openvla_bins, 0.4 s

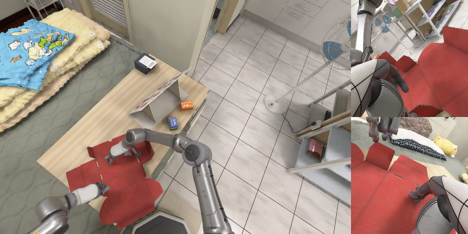R -324 246 968, -10 55 83, -94 22 -26, 104, tips 9 -9 133, 26 112 135, 7 113 136, -11 44 71. L -376 376 829, -1 28 96, -89 43 -14, 26, tips 15 -21 122, 17 -80 124, 7 -47 80, -11 -44 71. Base. Camera 1140, 11 -42 -90

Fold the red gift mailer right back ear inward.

129 128 128 122 130 127 254 128 128 128 128 128 128 128 128 128 128 128 128 127 129 128 127 127 130 65 128 128 128 128 128 128 128 128 128 128 128 128 128 128 128
